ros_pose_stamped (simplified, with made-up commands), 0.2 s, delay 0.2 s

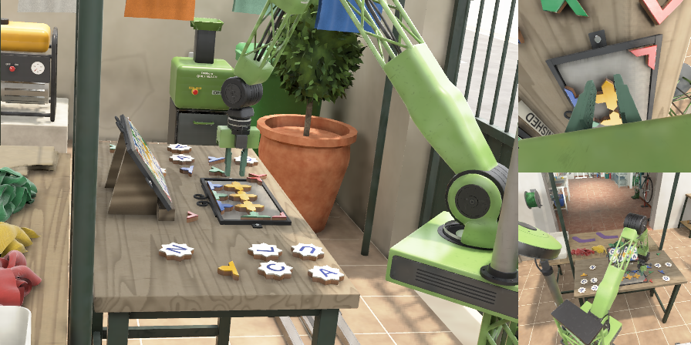R 748 -1 33, 0 0 -100, -68 -74 0, 30. Base. Camera -397 1800 699, 49 -82 -29, -84 -53 9
pose: {position: {x: 0.7483, y: -0.0011, z: 0.0334}, orientation: {x: 0.932, y: -0.363, z: 0.001, w: 0.000}}
gripper: {position: 0.0304}
base: {forward: 0.0000, left: 0.0000, turn_left: 0.000}

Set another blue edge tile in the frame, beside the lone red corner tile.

pose: {position: {x: 0.8167, y: -0.0571, z: 0.0384}, orientation: {x: 0.966, y: -0.258, z: 0.000, w: 0.000}}
base: {forward: 0.0000, left: -0.0001, turn_left: 0.000}
